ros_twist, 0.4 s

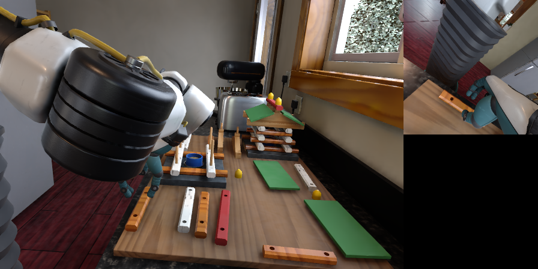R 272 -341 70, 0 2 -100, -37 93 2, 32, tips 15 23 124, 24 70 125, 7 71 125, -10 40 66, -21 39 60. Base. Camera -171 -662 366, 89 36 -28, 40 -92 6

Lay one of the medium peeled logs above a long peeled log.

twist: {linear: {x: 0.005, y: 0.001, z: -0.001}, angular: {x: 0.00, y: 0.00, z: 0.00}}
gripper: {position: 0.033}
thumb: {thumb_x: 0.000, thumb_y: 0.000, thumb_z: 0.000}
index: {index_x: 0.000, index_y: 0.000, index_z: 0.000}
middle: {middle_x: 0.000, middle_y: 0.000, middle_z: 0.000}
ring: {ring_x: 0.000, ring_y: 0.000, ring_z: 0.000}
little: {little_x: 0.000, little_y: 0.000, little_z: 0.000}
cmd_vel: {linear: {x: 0.000, y: 0.000}, angular: {z: 0.000}}
